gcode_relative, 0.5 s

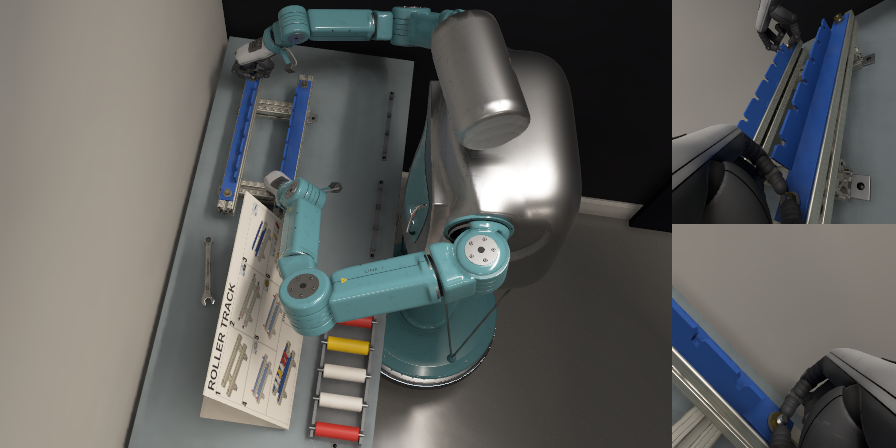R 523 -382 858, 0 0 -100, 100 -3 0, 2, tips 16 34 106, 19 58 108, 7 45 62. L 428 -36 860, 0 0 -100, -67 74 0, 3, tips 19 -34 106, 18 -58 107, 6 -45 63. Base. Camera 337 710 2365, -2 -42 -91, -100 -4 4

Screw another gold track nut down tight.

T1 G91 G1 X0.8 Y-0.7 Z2.6 A0.1 B-0.2 C5.0 S9.0
T1 M100 (thumb) -4.3 -14.2 6.0
T1 M100 (index) -1.5 13.3 5.2
T2 G91 G1 X-0.4 Y0.5 Z0.1 A0.0 B0.1 C1.7 S8.6
T2 M100 (thumb) 0.3 8.3 2.2
T2 M100 (index) -1.0 -8.7 2.0
